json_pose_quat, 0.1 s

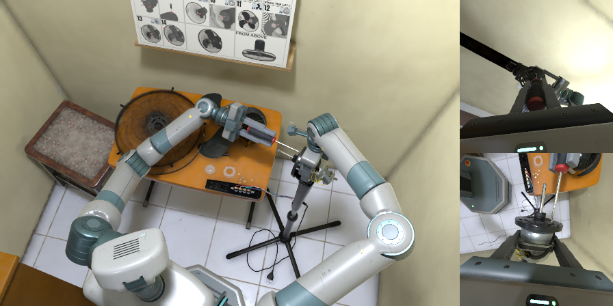R 640 -181 984, 0 -2 -100, 100 -2 0, 81. L 670 -15 984, 1 -100 3, 62 3 79, 30. Base. Camera 37 -262 2259, 36 24 -90, 50 -87 -3
{"right": {"position": [0.640, -0.181, 0.984], "rotation": [0.007, 0.714, 0.700, -0.007], "gripper": 0.081}, "left": {"position": [0.670, -0.015, 0.984], "rotation": [0.678, 0.658, 0.231, -0.232], "gripper": 0.030}, "base": [0.000, 0.000, 0.000]}

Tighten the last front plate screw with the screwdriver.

{"right": {"rotation": [0.007, 0.713, 0.701, -0.006], "gripper": 0.071}, "left": {"position": [0.670, -0.012, 0.984], "rotation": [0.601, 0.574, 0.390, -0.396], "gripper": 0.020}}
